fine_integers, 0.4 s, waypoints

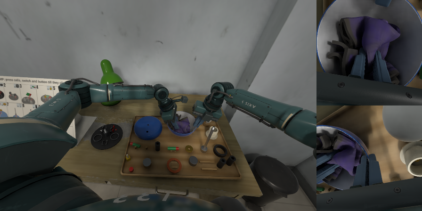R 535 59 63, -6 24 -97, 26 -93 -25, 3. L 511 149 35, 12 -41 -90, -96 -26 -1, 15. Base. Head 28 40. Camera 103 40 510, 68 36 -64, 47 -88 0
53541,5935,6292,-28662,-3918,405,271,51065,14876,3470,22507,-17209,5203,1484,0,0,0,4896,6991

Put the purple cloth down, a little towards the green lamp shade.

53656,5894,6290,-28652,-3903,387,2571,51197,15160,2768,22574,-17249,5055,887,-24,13,0,4892,6991
